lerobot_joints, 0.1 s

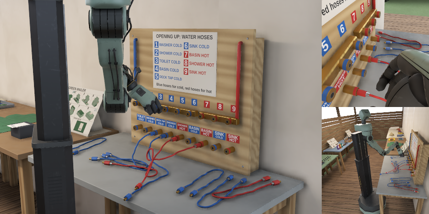R joints -78 34 75 -43 -109 138, 375 570 256, 41 39 -83, 48 -86 -17, 19, tips 22 30 129, 23 83 130, 8 52 89, -14 48 80. Torso joints 780. Base. Camera -115 -1353 683, 26 95 -20, 96 -26 -1
{"j1.pos": -77.6, "j2.pos": 34.1, "j3.pos": 75.2, "j4.pos": -42.7, "j5.pos": -108.5, "j6.pos": 137.9, "grip.pos": 16, "thumb_x.pos": 22.3, "thumb_y.pos": 29.9, "thumb_z.pos": 128.6, "index_x.pos": 22.7, "index_y.pos": 83.3, "index_z.pos": 130.3, "middle_x.pos": 8.2, "middle_y.pos": 52.3, "middle_z.pos": 89.4, "ring_x.pos": -13.5, "ring_y.pos": 48.5, "ring_z.pos": 79.6, "t1.pos": 779.9, "forward.pos": 0.0, "left.pos": 0.0, "turn_left.pos": 0.0}

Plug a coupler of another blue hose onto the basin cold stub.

{"j1.pos": -76.5, "j2.pos": 29.0, "j3.pos": 82.7, "j4.pos": -43.0, "j5.pos": -108.6, "j6.pos": 134.3, "grip.pos": 16, "thumb_x.pos": 22.3, "thumb_y.pos": 29.9, "thumb_z.pos": 128.6, "index_x.pos": 22.6, "index_y.pos": 83.3, "index_z.pos": 130.6, "middle_x.pos": 8.2, "middle_y.pos": 52.3, "middle_z.pos": 89.0, "ring_x.pos": -13.5, "ring_y.pos": 48.5, "ring_z.pos": 79.7, "t1.pos": 779.9, "forward.pos": 0.0, "left.pos": 0.0, "turn_left.pos": 0.0}
